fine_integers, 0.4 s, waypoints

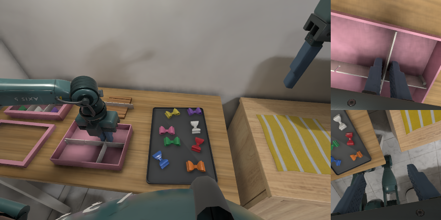R 375 -182 330, 0 0 -100, 0 -100 0, 68. L 368 279 26, 0 0 -100, 12 -99 0, 14. Base. Head 12 46. Camera 108 17 491, 68 15 -72, 21 -98 0
37473,-18209,32992,-31413,0,-1,6778,36786,27890,2648,-31353,-1904,-73,1377,0,0,0,2163,8058

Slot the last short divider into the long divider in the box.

37461,-18211,33020,-31414,1,-2,6778,36864,27902,4707,-31350,-1963,-53,1377,0,-3,0,2163,8057
